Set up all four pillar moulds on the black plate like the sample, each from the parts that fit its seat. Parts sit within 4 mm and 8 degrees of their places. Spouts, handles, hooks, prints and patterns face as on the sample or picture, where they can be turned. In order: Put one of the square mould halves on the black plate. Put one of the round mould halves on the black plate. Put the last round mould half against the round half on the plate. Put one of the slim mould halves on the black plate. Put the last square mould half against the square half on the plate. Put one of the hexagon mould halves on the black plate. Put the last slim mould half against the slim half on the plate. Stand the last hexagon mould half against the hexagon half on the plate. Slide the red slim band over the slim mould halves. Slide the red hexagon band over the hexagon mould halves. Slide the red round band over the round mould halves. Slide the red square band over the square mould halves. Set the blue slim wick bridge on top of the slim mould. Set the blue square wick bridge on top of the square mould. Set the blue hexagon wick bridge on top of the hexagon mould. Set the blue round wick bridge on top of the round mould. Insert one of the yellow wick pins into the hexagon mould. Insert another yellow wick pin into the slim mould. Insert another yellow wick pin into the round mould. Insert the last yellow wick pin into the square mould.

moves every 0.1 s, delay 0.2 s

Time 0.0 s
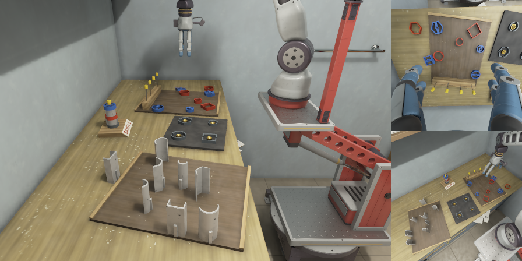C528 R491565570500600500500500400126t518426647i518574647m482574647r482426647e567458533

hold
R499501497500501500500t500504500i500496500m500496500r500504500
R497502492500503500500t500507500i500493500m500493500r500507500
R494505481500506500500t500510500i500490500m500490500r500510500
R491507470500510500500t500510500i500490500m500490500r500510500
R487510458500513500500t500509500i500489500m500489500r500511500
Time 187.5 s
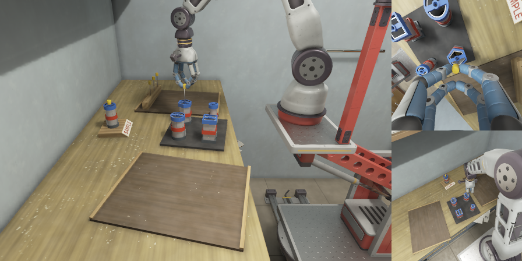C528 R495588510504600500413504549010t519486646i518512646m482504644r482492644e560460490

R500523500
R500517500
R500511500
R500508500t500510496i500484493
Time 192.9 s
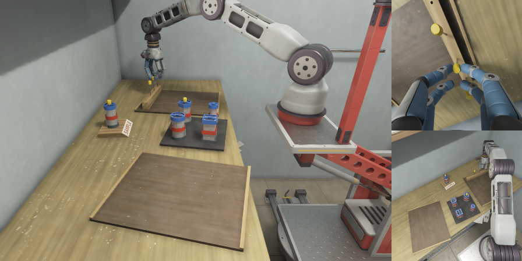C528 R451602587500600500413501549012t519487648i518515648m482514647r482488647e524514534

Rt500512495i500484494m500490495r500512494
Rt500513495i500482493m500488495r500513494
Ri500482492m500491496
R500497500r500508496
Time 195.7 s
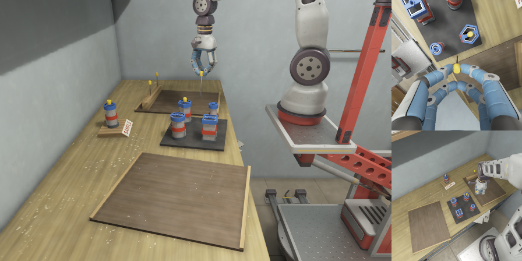C528 R514575517500600500413500549010t519488647i518513647m482507644r482495644e582453487

R516498483
R508500491
R503500496
hold
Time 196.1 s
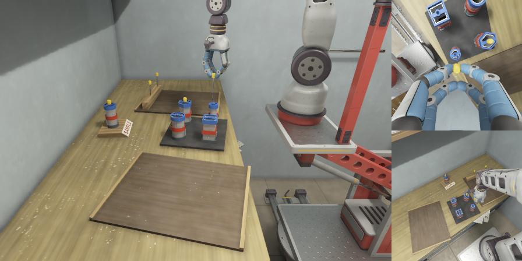C528 R525574506500600500413500549010t519488647i518513647m482507644r482495644e593451481

hold
hold
R500500500
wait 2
R499503501
R498507501500500499500
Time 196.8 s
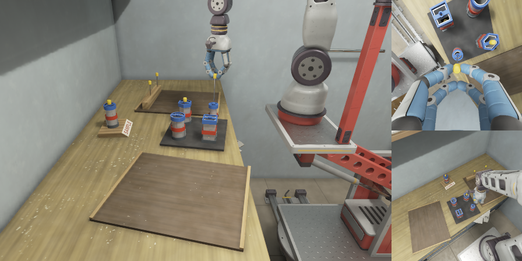C528 R525574505501600500413501549010t519488647i518513647m482507644r482495644e594451481

R498509501
R499511500
R500516500
R500522500
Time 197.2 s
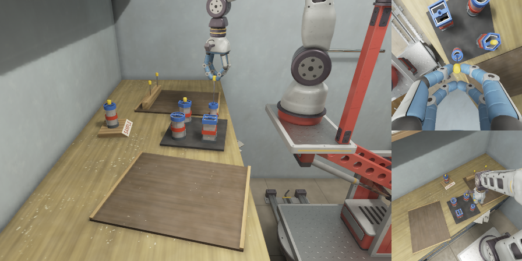C528 R525576505502600500413502549010t519488647i518513647m482507644r482495644e591451482

R500528500
R500531500
R500533500
R500532500
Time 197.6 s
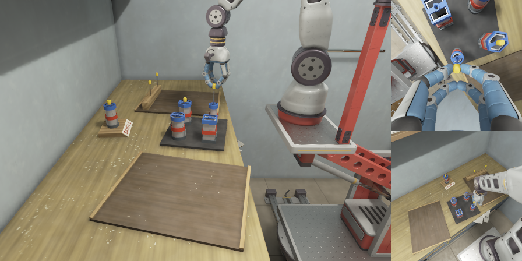C528 R525586505502600500413502549010t519488647i518513647m482507644r482495644e585452484

R500527500
R500520500
R500513500
R500509500
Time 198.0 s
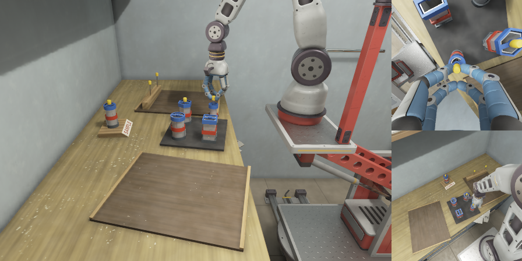C528 R525598505502600500413502549010t519488647i518513647m482507644r482495644e573455488

R500505500
hold
hold
R500500500t500506497i500491497m500496498r500504498
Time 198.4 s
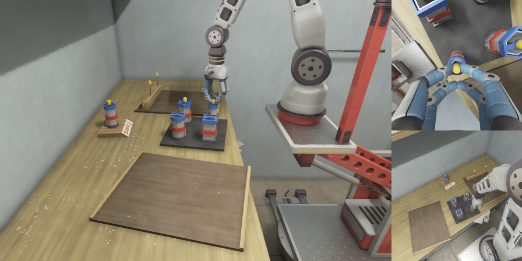C528 R525601505501600500413501549009t519488647i518513647m482507644r482495644e569457489

Rt500501500i500499500m500499500r500501500
Rt500499500i500501500m500501500r500499500
R500499500
R500498500t500499500i500501500m500501500r500499500
R500495500t500499500m500501500r500499500
R500490500t500495499i500504499m500505500r500495500
R499485501t500492499i500507499m500511501r500488501
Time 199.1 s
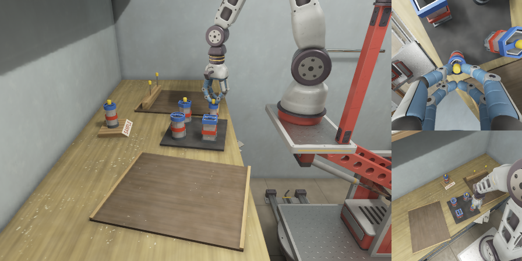C528 R525600505501600500413501549014t519486647i518516647m482508644r482493644e570456489

R493483506t500490500i500510500m500515502r500484502
R485484513t500492500i500508500r500486502
R473490523m500508501r500491501
R463497531i500502500m500504501
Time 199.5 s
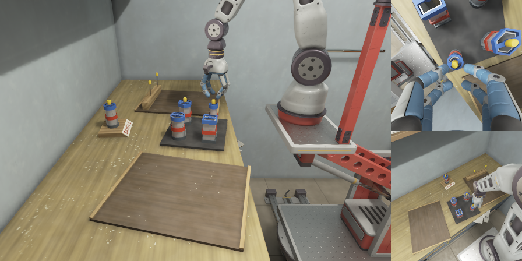C528 R523594507501600500413501549030t519477647i518523647m482519645r482481646e574455488

R456502537
R455502538r500499500
R454502539500500501500
R454502539
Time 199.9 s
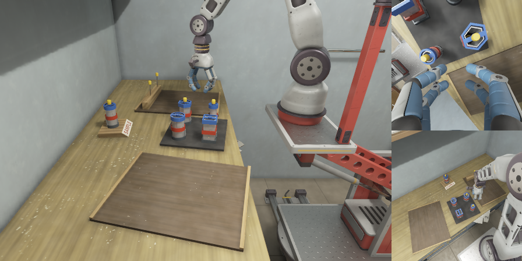C528 R508593519502600499413502549036t519474647i518526647m482525647r482475646e566458493

R454503540
R454502539
R454502539
R454502538
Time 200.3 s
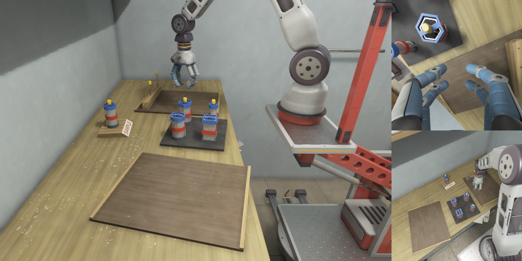C528 R490594535501600499413502549036t519474647i518526647m482525647r482475646e553466502

R454503539
R454502539
R455502539501500501500
R456502538
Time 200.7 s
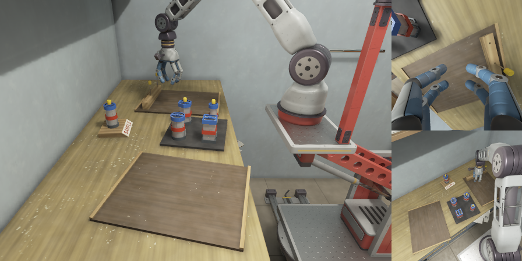C528 R471595551501600499413502549036t519474647i518526647m482525647r482475646e541478512

R461502534
R467501528
R477500519
R485501512
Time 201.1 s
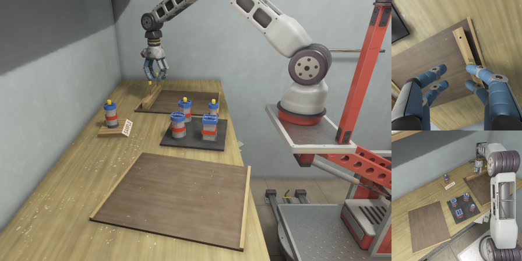C528 R454596565501600499413501549036t519474647i518526647m482525647r482475646e530493520

R493500505
hold
hold
hold
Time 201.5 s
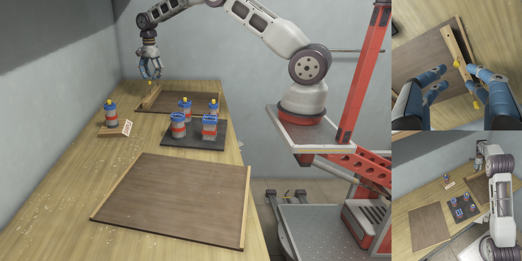C528 R449596570501600500413501549036t519474647i518526647m482525647r482475646e525501524

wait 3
R500508501t500503500i500496500m500496500r500503500
R500515501t500505500i500495500m500495500r500504500
R500519500i500494500m500495500r500504500
R500514500t500505500i500494500m500495500r500504500
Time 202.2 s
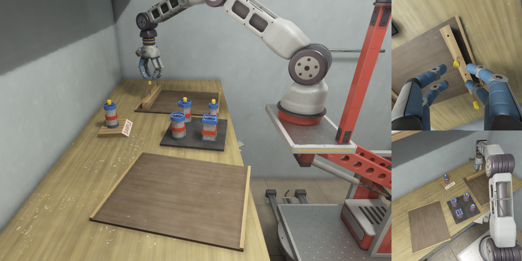C528 R449597570500600500413500549035t519475647i518525647m482525647r482475646e525502524

R500508500t500505500i500494500m500495500r500504500
R500503500t500505500i500494500m500495500r500504500
Rt500505500i500494500m500495500r500504500
Rt500505500i500494500m500495500r500504500
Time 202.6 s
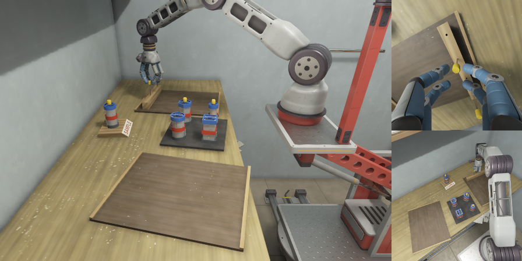C528 R449603570500600500413500549022t519481647i518518647m482519647r482480646e524504524

Rt500505500i500494500m500495500r500504500
Rt499500500i500499499m500495500r500504500
Rt500499500r500504500
Rr500504500
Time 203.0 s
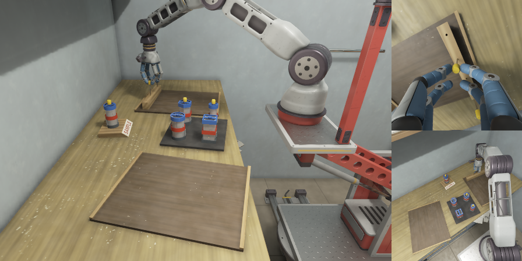C528 R449603570500600500413500549012t519486647i518514648m482513647r482484646e524504524

Rt500504499i500495499m500497499r500502500
Rt500508497i500490497m500492496r500506497
Rt500512496i500485495m500487494r500511495
Rt500512495i500484493m500487494r500512494
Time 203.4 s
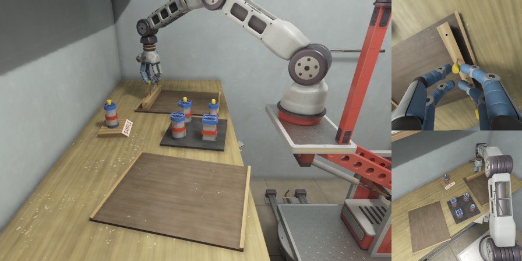C528 R449603570500600500413500549013t519485647i518514647m482510647r482489646e524504524

Ri500484493
Ri500483493r500509496
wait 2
R500494500
R500485500
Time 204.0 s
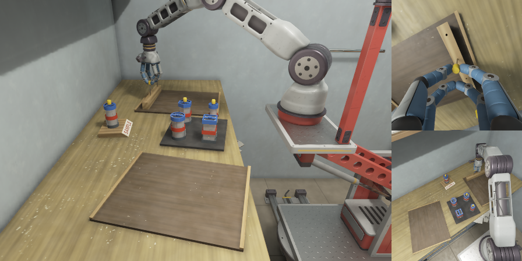C528 R449603570500600500413500549010t518487647i518512647m482504644r482492644e524504524

R500472499
R501464497
R506465488
R511473476
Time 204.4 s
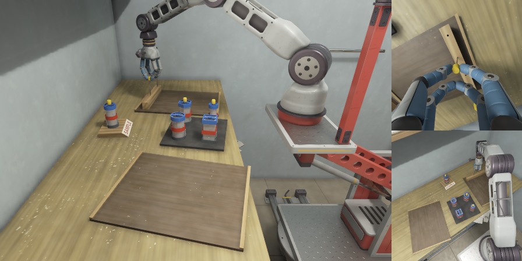C528 R449595569500600500413500549010t518487647i518512647m482504644r482492644e525502524

R517482461
R521489452
R524492447
R524492446
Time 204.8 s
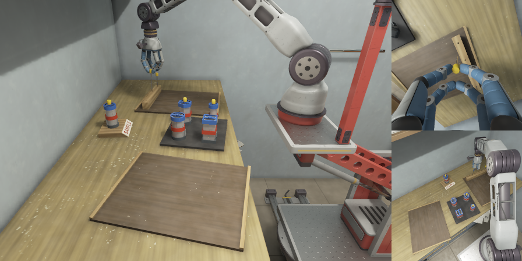C528 R454585558500600500413500549010t518487647i518512647m482504644r482492644e531490517

R524492445
R525492445
R525492445
R524492446
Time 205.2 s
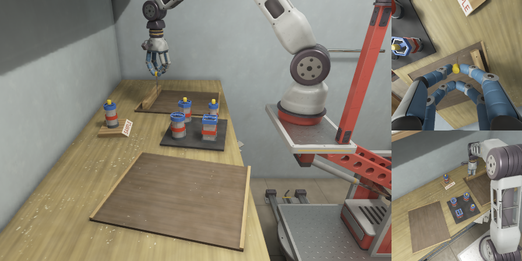C528 R464582536500600500413500549010t518487647i518512647m482504644r482492644e540476505

R524493446
R525492446
R524492445
R524492445
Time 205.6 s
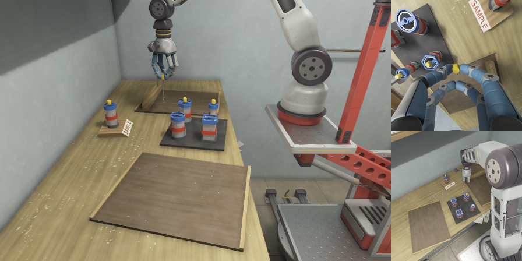C528 R474579514500600500413500549010t518487647i518512647m482504644r482492644e549466493

R524492446
R524492448
R521493453499500500500
R517495461
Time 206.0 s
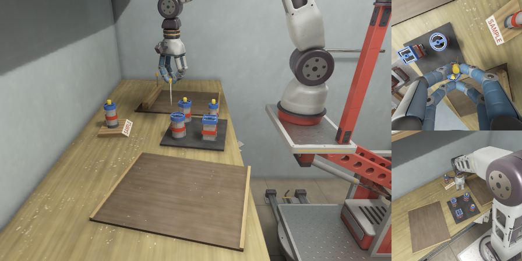C528 R484576492500600500413500549010t518487647i518512647m482504644r482492644e560460483

R512497473
R507499483
R503500492
hold
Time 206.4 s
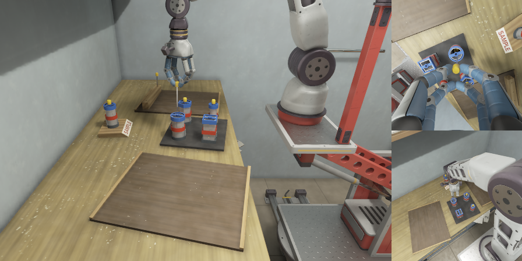C528 R490574478500600500413500549010t518487647i518512647m482504644r482492644e567457478

hold
hold
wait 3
R498502501499500499500
R497504503
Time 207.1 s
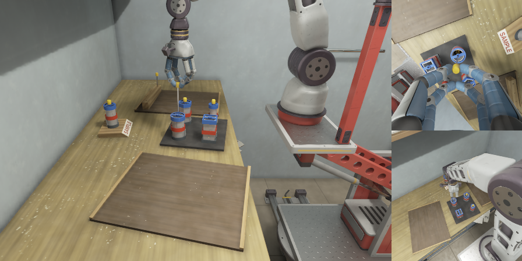C528 R490574477500600500413500549010t518487647i518512647m482504644r482492644e568456477

R496507503498500498500
R498508502
R499511501
R500512500
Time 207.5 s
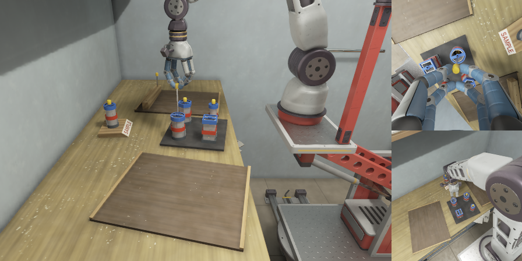C528 R489576477502600498413503549010t518487647i518512647m482504644r482492644e566457478

R500519500
R500525500
R500529500
R500530500
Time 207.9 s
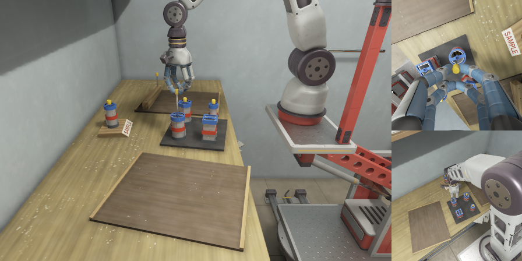C528 R489582478502600497413503549010t518487647i518512647m482504644r482492644e562459478

R500530500
R500528500
R500523500
R500517500
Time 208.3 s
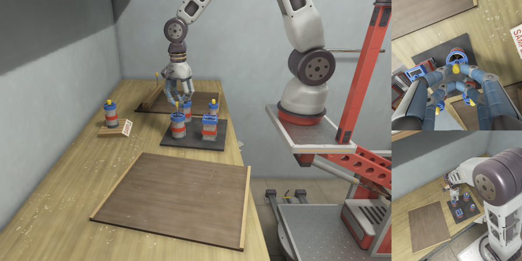C528 R489594478502600497413503549010t518487647i518512647m482504644r482492644e554462478

R500511500
R500507500
R500503500i501484493
hold
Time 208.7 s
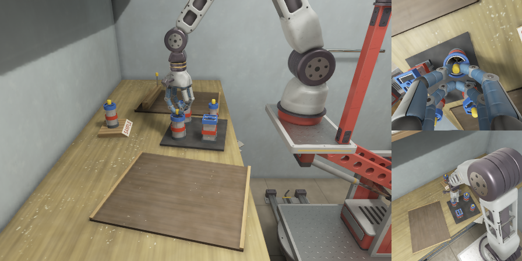C528 R489601478502600497413503549010t518487647i518512647m482504644r482492644e549465478

hold
Rt500508497i501488495m500493497r500507497
Rt500503499i500496499m500498499r500502499
R500499500t500499500i500501500m500501500r500499500
hold
R500498500t500499500i500501500m500501500r500499500
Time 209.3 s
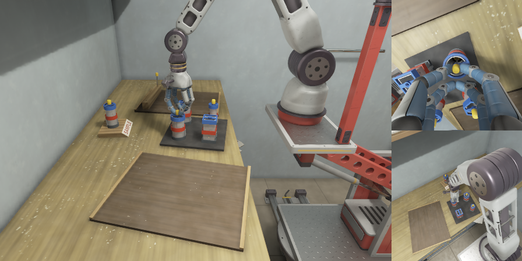C528 R489601478502600497413503549011t518486647i518513647m482504644r482492644e549466478

R500496500t500499500m500501500r500499500
R500490500t500497500i500503500m500503500r500497500
R500485502t500494500i500506500m500510501r500493501
R498483508500503500500t500491499i500509499m500516501r500488501
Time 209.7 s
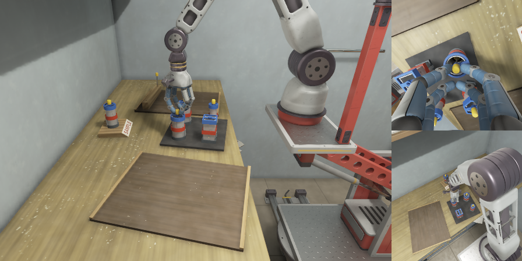C528 R489600478502600497413503549014t518484647i518515647m482506644r482490645e549465478

R495485517500506500500t500492500i500509500m500516502r500487502
R491491530500511500500i500507500m500512501
R489496541500515500500t500498500i500504500
R486501550501519500500
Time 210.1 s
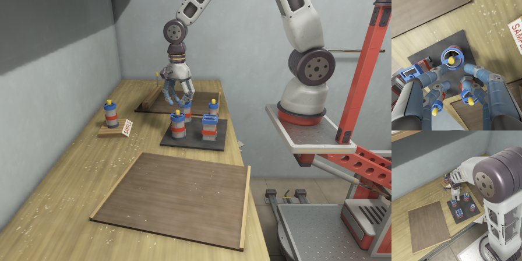C528 R488594482502600497416503554032t518475647i518523647m482521646r482478646e553463479

R485501553501520500500
R484502555501521500500r500499500
R484501555501521501500
R485502555501520500500
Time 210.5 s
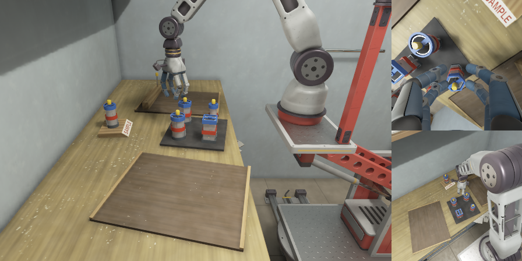C528 R482594502501600497433503574035t518474647i518526647m482525646r482475647e550465488

R485502555501520500500
R484502555501521500500
R484501555501521501500
R484501555501520500500
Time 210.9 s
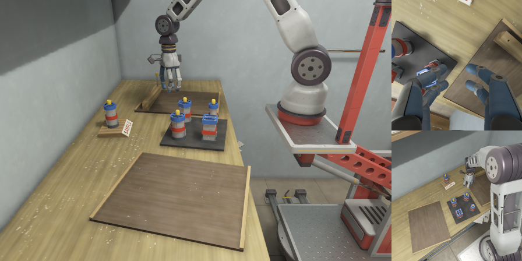C528 R476594524501600497457503590036t518474647i518526647m482525646r482475647e545471498

R485501555501520500500
R485502555501520500500
R485501555501521501500
R484501555501521500500
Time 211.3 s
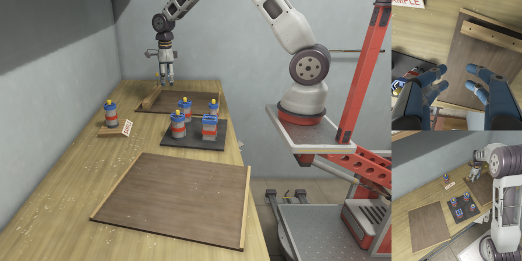C528 R470595547500600498484502599036t518474647i518526647m482525646r482475647e540478510

R484501555501521500500
R484502555501520500500
R485501555501520500500
R485501553501520500500
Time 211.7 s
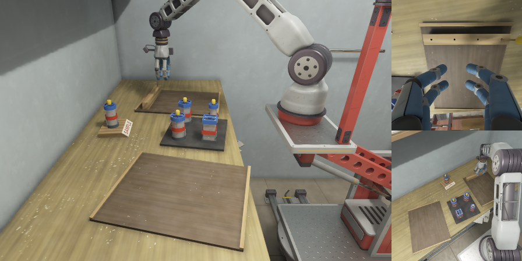C528 R463595569500600498513502599036t518474647i518526647m482525646r482475647e535488521

R486502550501519500500
R487502542501515500500
R490501534501512500500
R493500522501508500500
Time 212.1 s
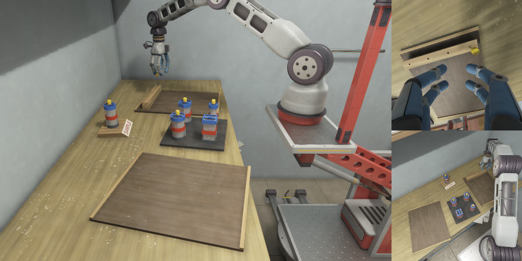C528 R457596590500600499539501592036t518474647i518526647m482525646r482475647e530504533

R496500514501506500500
R498500507
hold
hold
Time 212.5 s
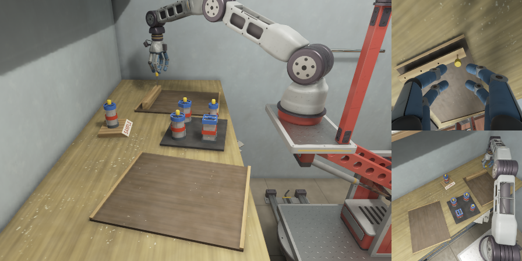C528 R455596598500600500549500587036t518474647i518526647m482525646r482475647e527516539

hold
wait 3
R500508500t500503500i500496500m500497500r500504500
R499515501t500505500i500495500m500496500r500505500
R499518501499500500500i500495500r500505500
